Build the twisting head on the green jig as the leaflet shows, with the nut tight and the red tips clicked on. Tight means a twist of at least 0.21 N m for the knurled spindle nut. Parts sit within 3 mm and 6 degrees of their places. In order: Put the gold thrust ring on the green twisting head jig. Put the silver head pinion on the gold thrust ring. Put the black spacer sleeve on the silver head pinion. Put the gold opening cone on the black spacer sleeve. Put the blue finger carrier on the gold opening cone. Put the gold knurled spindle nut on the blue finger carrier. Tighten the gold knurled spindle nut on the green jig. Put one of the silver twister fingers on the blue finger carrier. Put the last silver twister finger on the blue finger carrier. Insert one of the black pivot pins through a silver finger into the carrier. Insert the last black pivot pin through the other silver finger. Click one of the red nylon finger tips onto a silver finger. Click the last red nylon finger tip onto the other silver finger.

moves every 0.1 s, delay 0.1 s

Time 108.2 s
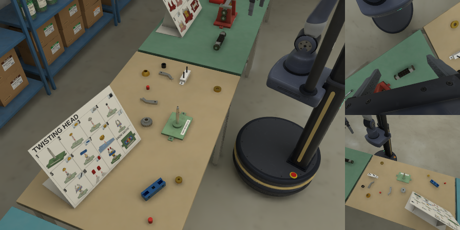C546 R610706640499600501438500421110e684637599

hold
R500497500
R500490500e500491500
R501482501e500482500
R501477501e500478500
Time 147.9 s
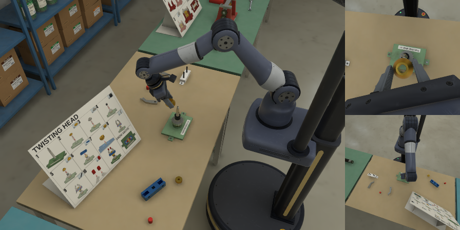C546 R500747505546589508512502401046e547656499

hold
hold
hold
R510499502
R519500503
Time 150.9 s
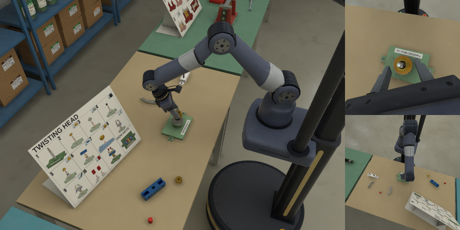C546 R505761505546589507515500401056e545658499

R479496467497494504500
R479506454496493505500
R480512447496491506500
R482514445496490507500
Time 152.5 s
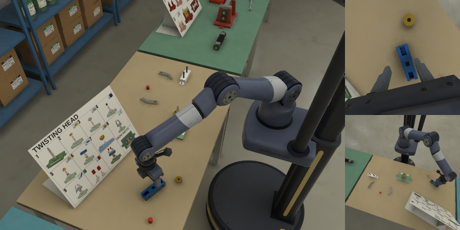C546 R482772419509599508567500426056e543681455

hold
R501500500
hold
hold
R501505501500499500500
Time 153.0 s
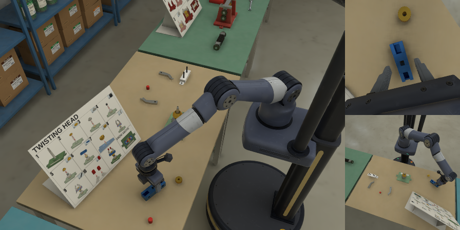C546 R482775417508599507568500427056e543683453

R501512501
R500517501
R500518501
R501515501
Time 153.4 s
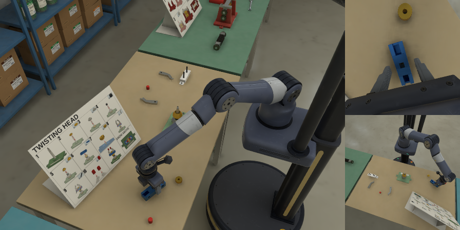C546 R482780417508599507569500427056e542686453

R502510501
hold
hold
hold
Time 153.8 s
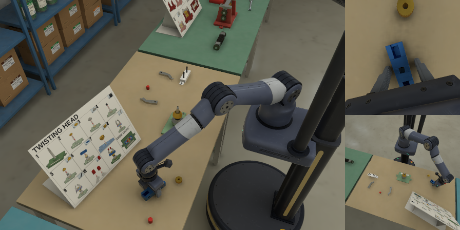C546 R482785417508599507569500427056e542689452

hold
R500499500500500500460
R500499501500500500460
R501500501500500500460
R501499501500500500460
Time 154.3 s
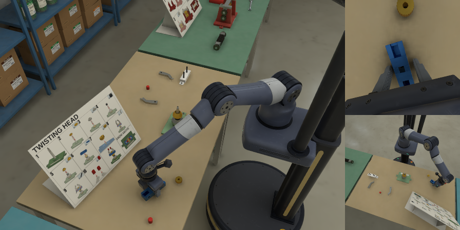C546 R481785417508599507569500427045e541689452

R501499500500500500464
hold
R502498501
R502493501
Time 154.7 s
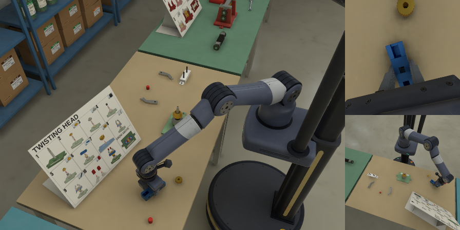C546 R481785417508599507569500427032e541689452

R501486502
R502478508500499501500
R504473517500497500500
R507472534500496500500
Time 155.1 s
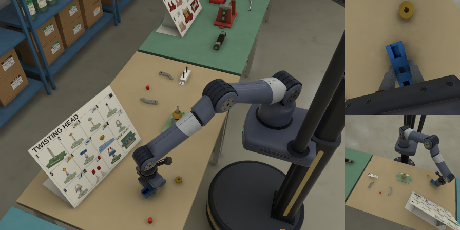C546 R482780418507599508569500428032e543684453

R509474550500494500500
R511475558499492500500
R512476559500492500500
R512476558500492500500
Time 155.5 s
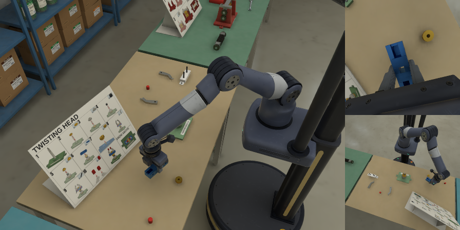C546 R485769438506600507576500435032e546667464

R512476558500491500500
R512475560501490499500
R511475558501490499500
R511475557500491500500
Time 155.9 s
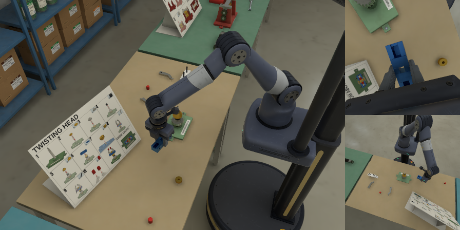C546 R490760463505600508584500445032e553653478

R511475558500491500500
R511475559501491500500
R511477558501492500500
R510483554500493500500
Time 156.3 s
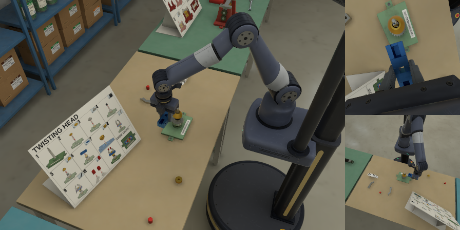C546 R494749488504599509591500457032e561643491

R509491547500495500500
R506503531501497500500
R503511514501498500500
R502509505
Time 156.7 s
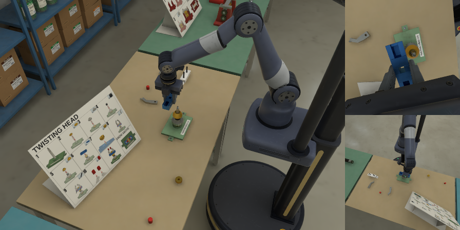C546 R498746508503599510594500465032e565640499

R501502501
hold
hold
R511499496
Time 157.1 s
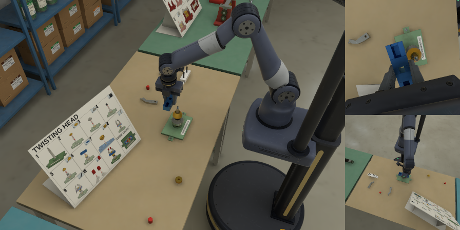C546 R498749509504599510594500466032e564641500

R520500493501500500500
R521499492
R517500494
R510503497
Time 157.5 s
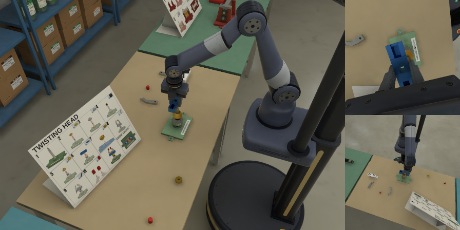C546 R505749506503599511594501466032e568638498

R504506499
R501509500
R501510500
R501511501
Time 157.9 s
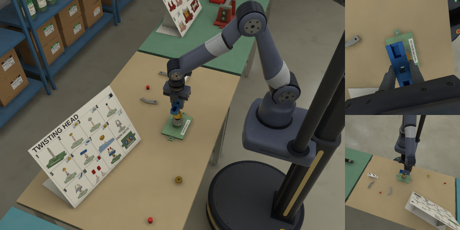C546 R506752505504599511594500466032e568638498

R501511501
R501509501
R501507500
R501507500
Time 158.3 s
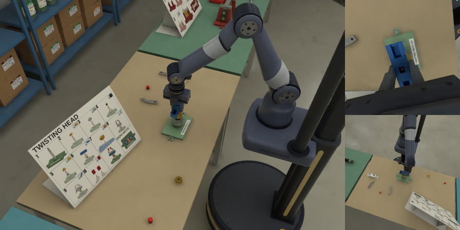C546 R506757505504599511594500466032e565640498

R501508500
hold
hold
hold
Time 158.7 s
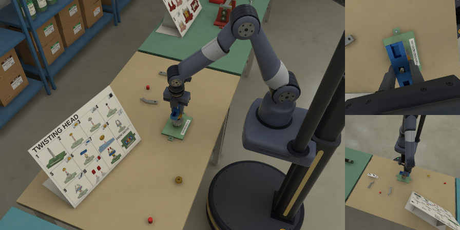C546 R506760505504599511594500466032e563641498

R501499501500500500516
hold
hold
hold
R501500500
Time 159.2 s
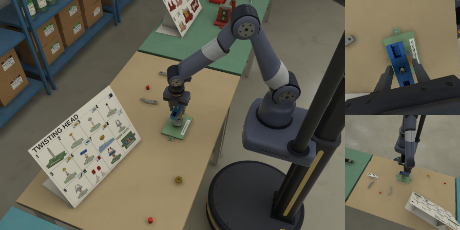C546 R506760505504599511594500466048e563641498

hold
R501495500
R501486499
R500477496499498500500
R500471491499496500500
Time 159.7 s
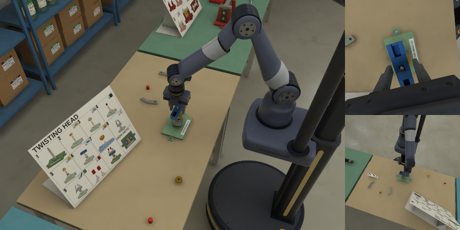C546 R506757505504599511594500466048e564640498

R500477479499493499500
R501491464498489499500
R502506453498485499500
R502516446497481499500
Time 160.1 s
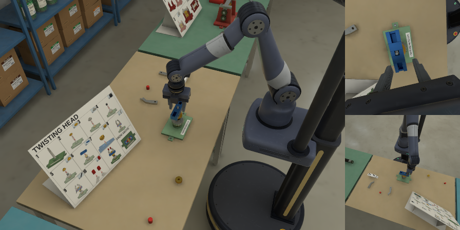C546 R506749496504599510597499476048e569637494

R502522445496478499500
R503524445496477500500
R502523445496477500500
R502523443496476500500
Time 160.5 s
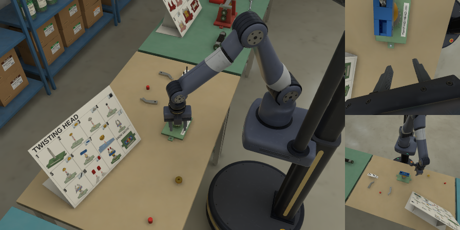C546 R507758472502600507600497507048e565641484

R502522444497477500500
R502521442497478501500
R502519444497480501500
R502518449497483500500
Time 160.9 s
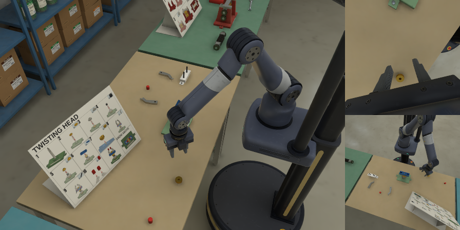C546 R507768446501600503591498541048e560649470

R501518461497487500500
R501518477498492501500
R501513492499496501500
R500505498
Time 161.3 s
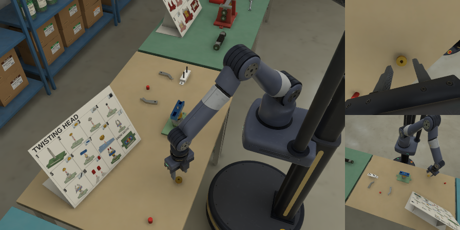C546 R508776429500600501581499559048e557657460

R500501500499500500500
hold
hold
R500508501
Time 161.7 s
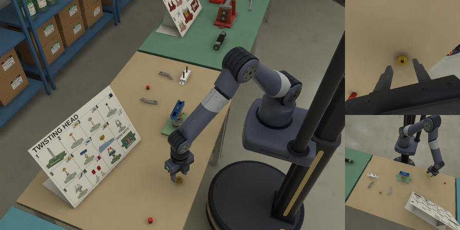C546 R508778428500600500580500560048e557658460

R500517501
R501519501
R501515501
R501507501
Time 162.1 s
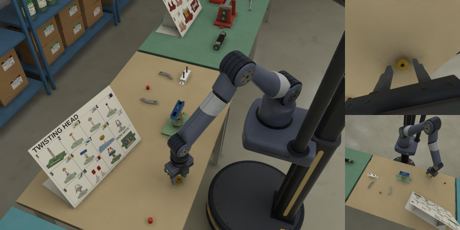C546 R507783428500600500580500560048e554661458

hold
hold
R501500500500500500460
R501500500500500500460
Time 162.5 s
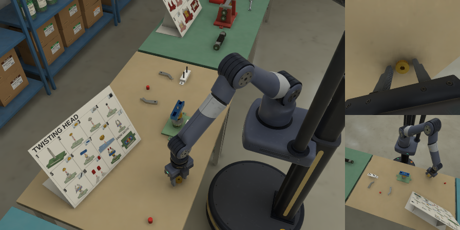C546 R508785428500600500580500560048e554662458

R501499501500500500460
R501499501500500500464
hold
hold
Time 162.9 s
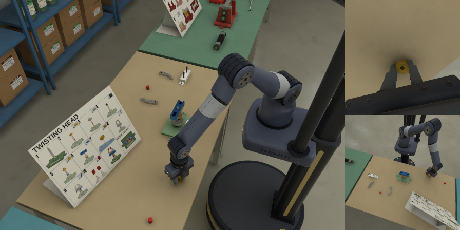C546 R508786428500600500580500560027e553662458

R500498501
R500493501
R501487501
R502480507500498500500
R501474515500496500500
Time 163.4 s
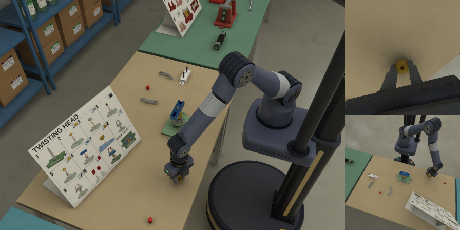C546 R507783428500600500580500560027e554661458

R501471532500494500500
R503472548500491500500
R504474556500489500500
R503475558500488500500
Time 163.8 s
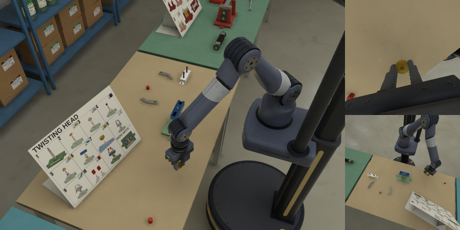C546 R508772441500600500574500567027e559651468

R503475558500487500500
R503473558500487500500
R503472557500487500500
R503472556501487500500
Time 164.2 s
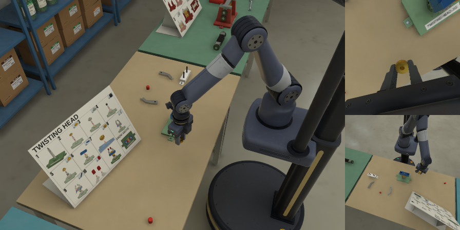C546 R509761466500600499560501580027e565641483

R503472557501487500500
R503474556500488500500
R503481551500490500500
R502489543501493500500
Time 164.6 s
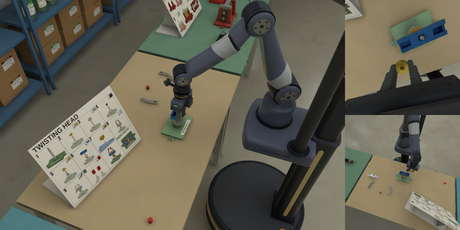C546 R510749490500600499544501590027e574635495

R501501528501495500500
R501509514
R501509505500499500500
R501503502500499500500
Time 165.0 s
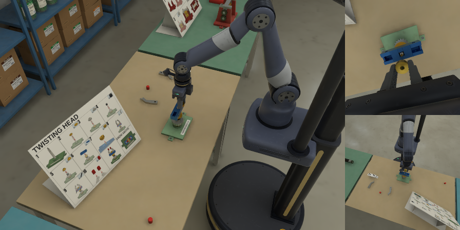C546 R511749503500600500537500593027e574635500

hold
hold
R496499503
R492499505
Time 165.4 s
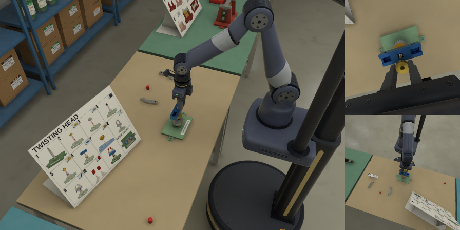C546 R511750504500600500536500593027e574635500

R492500505
R494500504
R497502502
R499503501
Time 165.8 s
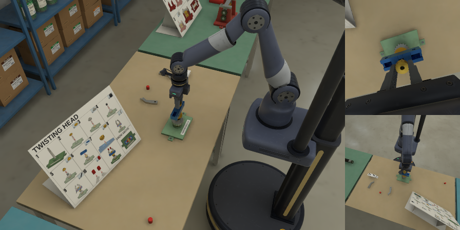C546 R507750505500600500536500593027e571636501

R500504500
R501504500
R502503500
R501502501500504500500
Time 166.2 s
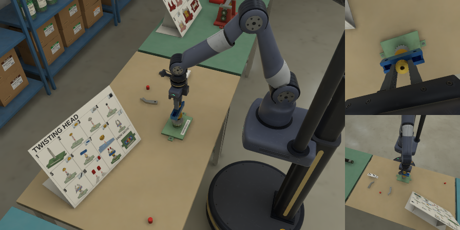C546 R507752505500600500536500593027e570637501

R501501501500525500500
R501500501500547500500
R501500501501557500500
R501500502501559499500
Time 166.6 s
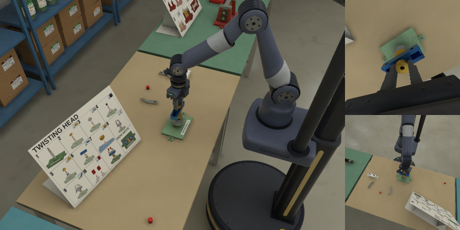C546 R507752505500600500567500574027e570637501

R501500502501561499500
R502500502501560499500
R502500502501559499500
R503500502501560499500
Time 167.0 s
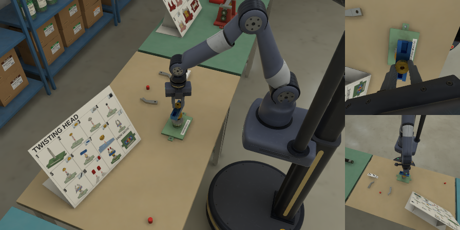C546 R506752505500600500600500496027e569637501

R503500502501561499500
R503500502500560499500
R504500502500559499500
R504500502501559499500
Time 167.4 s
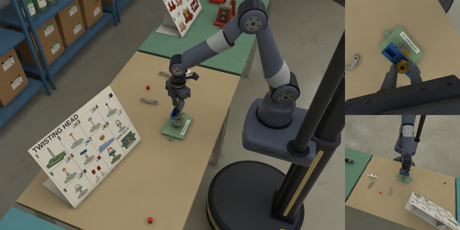C546 R506752505499600500559500419027e569637501

R504500501500560499500
R504500501500559499500
R504500501500560498500
R504500500500560499500
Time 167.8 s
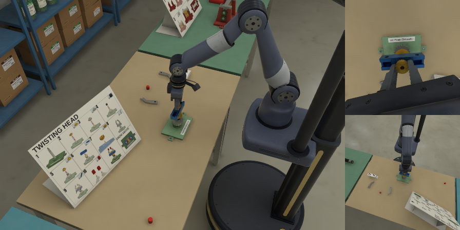C546 R506752506499600500476500403027e569637501

R504500500500560499500
R504500500500560499500
R504500499500560499500
R503500499500561499500
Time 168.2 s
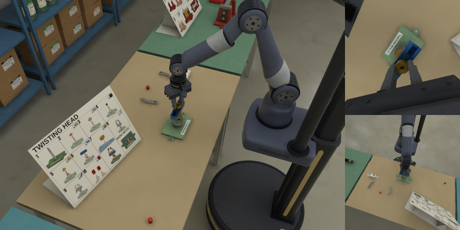C546 R506752506499600500410499457027e569637501

R503500499500559499500
R503499499500559499500
R502499499500560499500
R502499499500559499500
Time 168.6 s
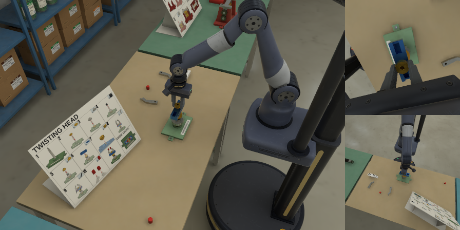C546 R507752506499600500410499544027e570637501

R502499499500560499500
R501499499500554499500
R501499500500535500500
hold
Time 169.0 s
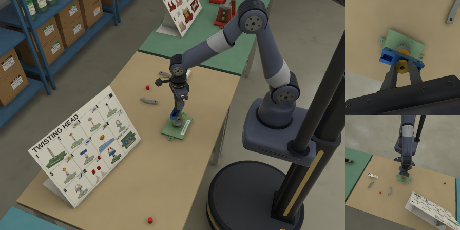C546 R507752506500600500476500597027e569637501

hold
hold
R501499500500500500510
R501499500500500500508
